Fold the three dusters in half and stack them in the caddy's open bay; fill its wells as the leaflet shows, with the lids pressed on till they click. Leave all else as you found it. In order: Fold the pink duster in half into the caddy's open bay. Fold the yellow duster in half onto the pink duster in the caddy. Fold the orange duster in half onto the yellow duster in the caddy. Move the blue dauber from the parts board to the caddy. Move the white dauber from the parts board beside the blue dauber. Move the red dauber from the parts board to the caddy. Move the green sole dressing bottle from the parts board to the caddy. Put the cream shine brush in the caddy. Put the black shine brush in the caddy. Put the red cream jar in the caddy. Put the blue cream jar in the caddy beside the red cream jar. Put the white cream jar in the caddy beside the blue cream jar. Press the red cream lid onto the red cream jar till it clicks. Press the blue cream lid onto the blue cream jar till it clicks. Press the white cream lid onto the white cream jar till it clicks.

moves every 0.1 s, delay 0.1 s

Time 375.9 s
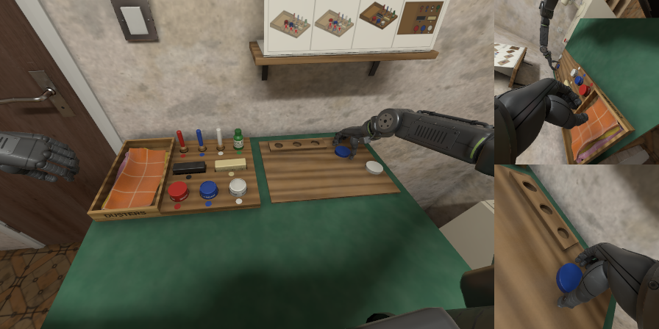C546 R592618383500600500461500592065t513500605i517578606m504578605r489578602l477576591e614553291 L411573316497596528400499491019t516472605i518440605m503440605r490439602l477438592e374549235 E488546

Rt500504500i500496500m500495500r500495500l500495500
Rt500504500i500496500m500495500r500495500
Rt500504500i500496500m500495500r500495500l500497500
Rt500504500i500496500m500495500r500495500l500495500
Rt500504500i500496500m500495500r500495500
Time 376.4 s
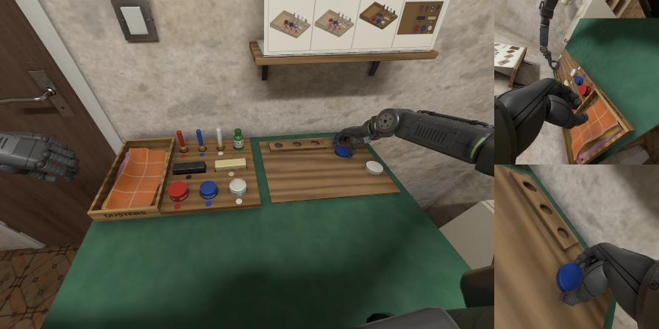C546 R592618383500600500461500592055t513505605i517573606m504571605r489572602l477570592e614553291 L411573316497596528400499491019t516472605i518440605m503440605r490439602l477438592e374549235 E488546

Rt500504500i500496500m500495500r500495500l500496500
Rt500499500i500496500m500499500r500495500l500496500
Ri500496500r500495500l500496500
Rt500507500i500498500m500498500r500497500l499500500
Rt501524497i500491499m500493499l500501500
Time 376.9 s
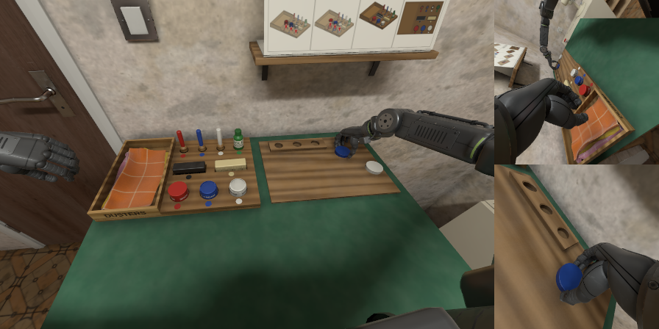C546 R592618383500600500461500592050t513505605i517568606m504568606r489564602l477563592e614553291 L411573316497596528400499491019t516472605i518440605m503440605r490439602l477438592e374549235 E488546

Rt502538491i500484497m500490497
Rt503539489i500480496m500488497
Rt503539488i499476495m500485496r500499500l500499500
Rt503537488m501484496r500497500l500497500
hold
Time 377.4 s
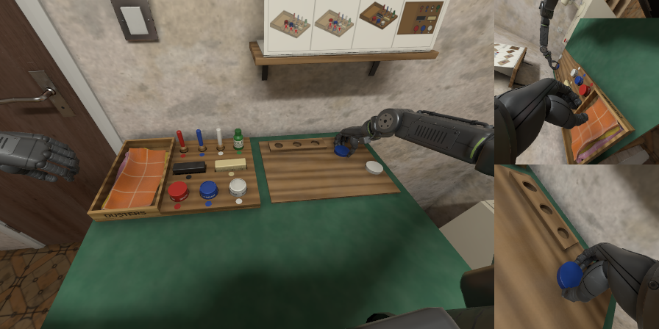C546 R592618383500600500461500592044t513511605i518569606m503567605r489563602l477564592e614553291 L411573316497596528400499491019t516472605i518440605m503440605r490439602l477438592e374549235 E488546

Rt503534489i500477495m501485496
Rt502526494i500481497m500487497
hold
Ri499482497
hold
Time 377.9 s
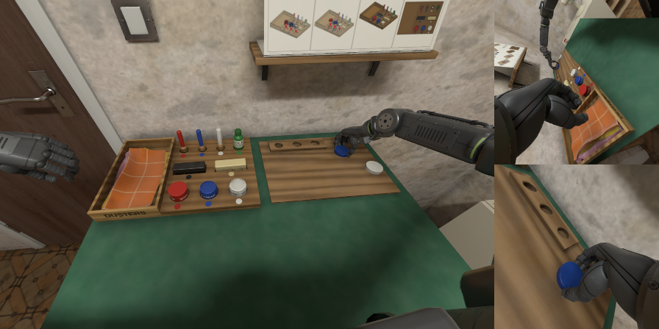C546 R592618383500600500461500592044t514510605i518568606m503567605r489560602l477561592e614553291 L411573316497596528400499491019t516472605i518440605m503440605r490439602l477438592e374549235 E488546

R499498499
R499493499
R498486498
R488475493500499500500
R474467487500497500500
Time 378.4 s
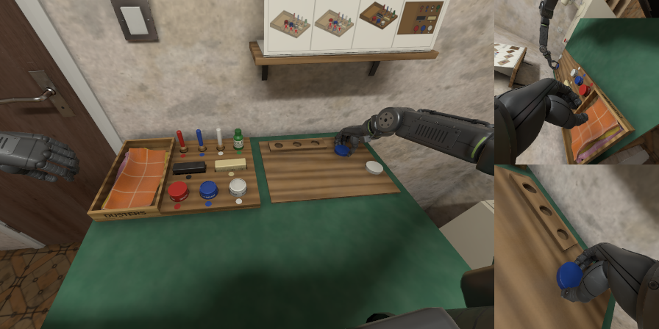C546 R592616382500600500461500592044t514510605i518568605m503566605r489560602l477561592e615552291 L411573316497596528400499491019t516472605i518440605m503440605r490439602l477438592e374549235 E488546

R460469480
R452478476t501531492i499480496m501487497
R447487473500498501500t501535490i499478496
R446493472t502538487i499476494m501485496e498492502
R446495472499498501500i500476495
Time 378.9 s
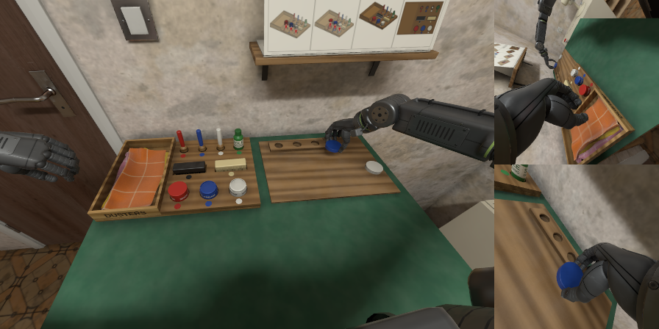C546 R574606375500600501458500591044t513511605i517568605m503566606r489560602l477561592e617548288 L411573316497596528400499491019t516472605i518440605m503440605r490439602l477438592e374549235 E488546

R445495472499498500500
R445495471t502538488
R445495471500498500500
R446495472500498501500
R445496472500498501500
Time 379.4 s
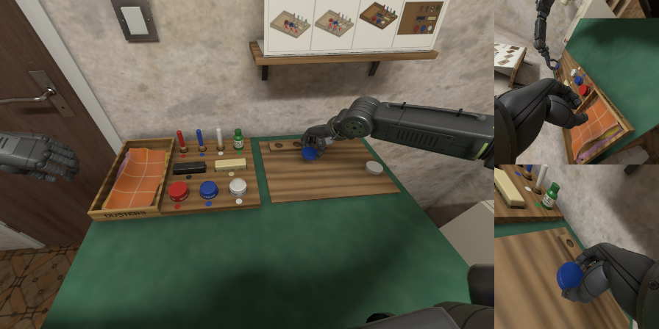C546 R553604364501600500457500590044t512511604i518568605m503567606r489560602l477561592e615546290 L411573316497596528400499491019t516472605i518440605m503440605r490439602l477438592e374549235 E488546

R446496472e480491521
R445495472500498500500
R446495472
R445496472500498500500
R445497473
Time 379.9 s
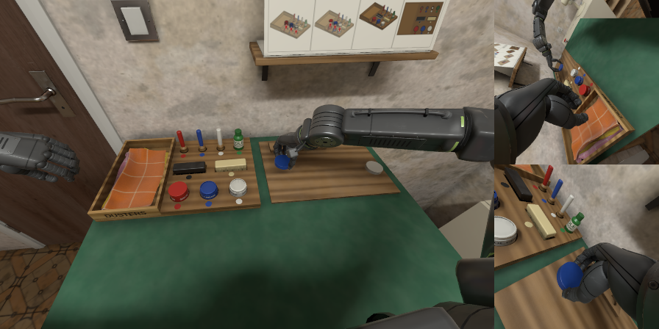C546 R530603354501600500454500589044t512511604i518568605m503567606r489560602l477561592e607543299 L411574316497596528400499491019t516472605i518440605m503440605r490439602l477438592e374549235 E488546

R444497475500498501500e459493528
R443499478e455493528
R443500480e450495527
R442501481t504538488m501485496e447497525
R442501481500499500500e446498522
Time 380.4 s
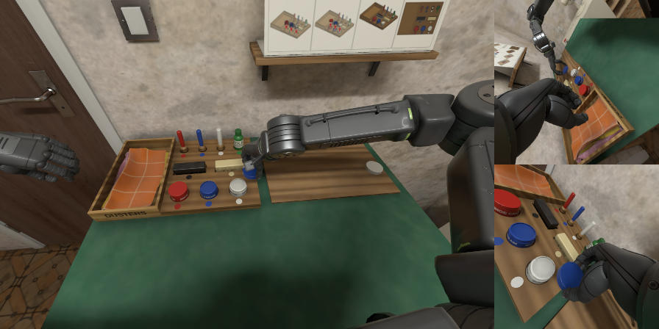C546 R504602343500600500453500588044t512511604i518568605m503567606r489560602l477561592e586540313 L411574316497596528400499491019t516472605i518440605m503440605r490439602l477438592e374549235 E488546

R442503482e443500519
R444506484500499501500e444503515
R454510488500499501500e453507511
R467511492
R482508496
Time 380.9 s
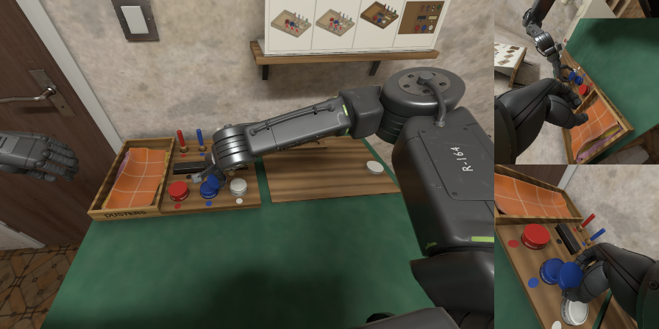C546 R482604338500600500452500588044t513511604i518568605m503567606r489560602l477561592e568540319 L411573316497596528400499491019t516472605i518440605m503440605r490439602l477438592e374549235 E488546

Rt504535490i498478495m501486496
Rt503527494i498482497m501488497
hold
hold
hold
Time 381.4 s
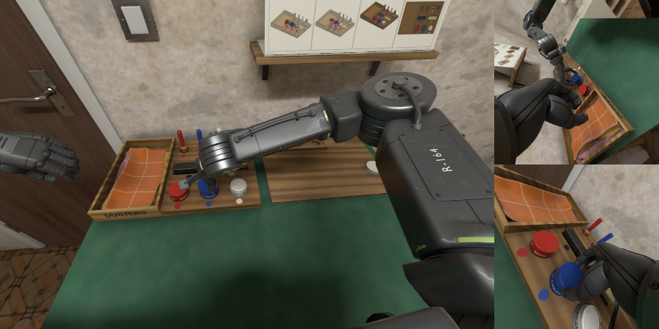C546 R477606337500600500451500587044t514510605i517568605m503566605r489560602l477561592e563542320 L411573316497596528400499491019t516472605i518440605m503440605r490439602l477438592e374549235 E488546

hold
R503499500
hold
hold
Rt500528494
R501500499
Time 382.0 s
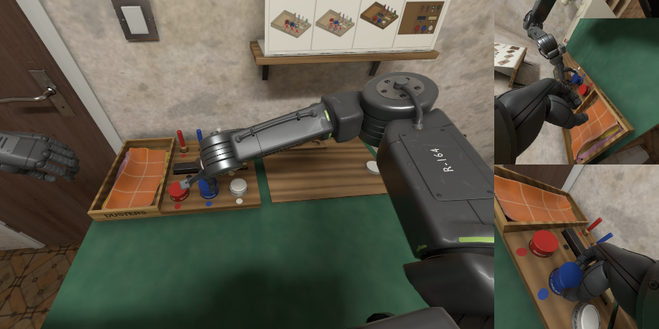C546 R478606337500600500451500587044t514510605i517568605m504566605r489560602l477561592e563542320 L411573316497596528400499491019t516472605i518440605m503440605r490439602l477438592e374549235 E488546

hold
hold
R501500500
R501501500
R501502500
R501503500
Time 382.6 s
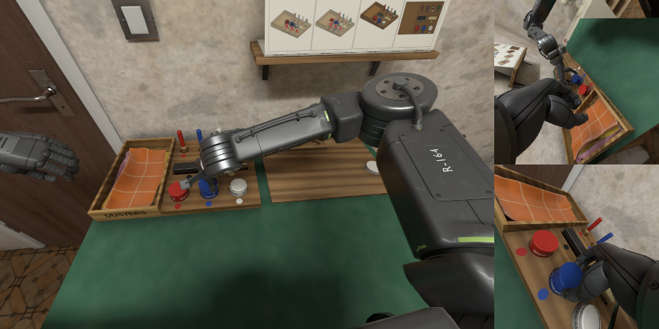C546 R478606337500600500451500587044t513510605i517568605m504566605r489560602l477561592e563542320 L411573316497596528400499491019t516472605i518440605m503440605r490439602l477438592e374549235 E488546

R501504499
R501504499
R501504499
R501503499
R501503499
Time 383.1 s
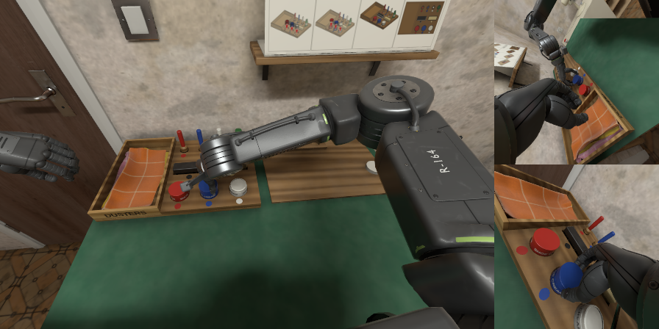C546 R478608337500600500451500587044t513510605i517568605m504566605r489560602l477561592e563543320 L411573316497596528400499491019t516472605i518440605m503440605r490439602l477438592e374549235 E488546

R501503499
R501504499
R501504499
hold
hold
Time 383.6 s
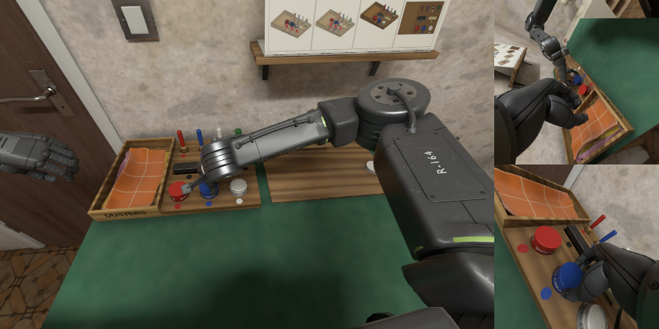C546 R477610337500600500451500587044t513510605i517568605m504566605r489560602l477561592e563544321 L411573316497596528400499491019t516472605i518440605m503440605r490439602l477438592e374549235 E488546

Rt500532492i500481496m501488497
R501501500t501536490i500479496m501487497
Rt502539488i500477495m501486496
hold
R501501499
R501504499
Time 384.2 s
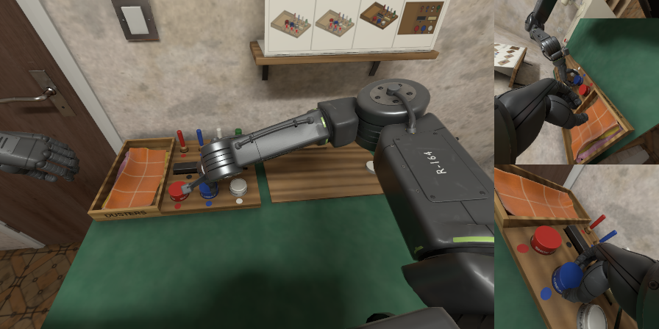C546 R477610338500600500451500587044t512510604i518568605m504566605r489560602l477561592e562544321 L411573316497596528400499491019t516472605i518440605m503440605r490439602l477438592e374549235 E488546

R501506499
R501507499
R501507499
R501508499
Rt505538488
hold
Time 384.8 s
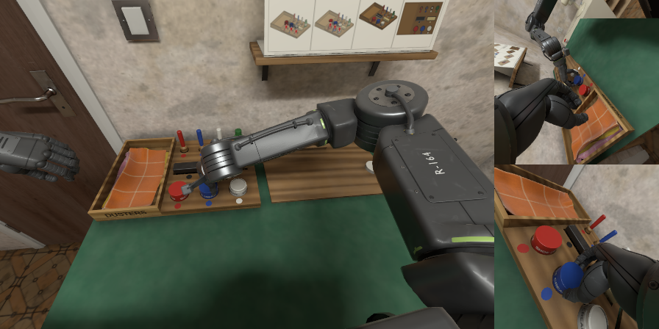C546 R477610338500600501451499587044t511510604i518568605m504566605r489560602l477561592e562545321 L411573316497596528400499491019t516472605i518440605m503440605r490439602l477438592e374549236 E488546

R502508499
hold
hold
R501509500
hold
hold
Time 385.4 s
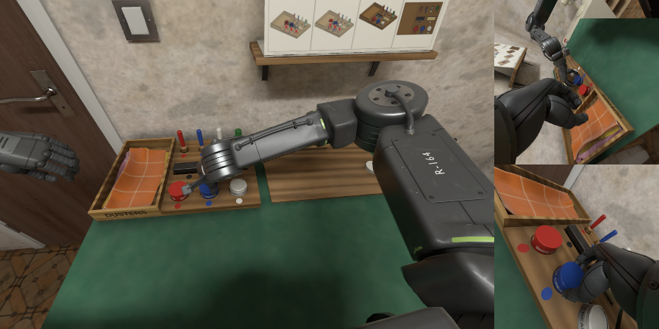C546 R477611338500600500451499587044t511510604i518568605m504566605r489560602l477561592e562545321 L411573316497596528400499491019t516472605i518440605m503440605r490439602l477438592e374549236 E488546

R502508499
hold
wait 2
R501509499
R501511499
hold
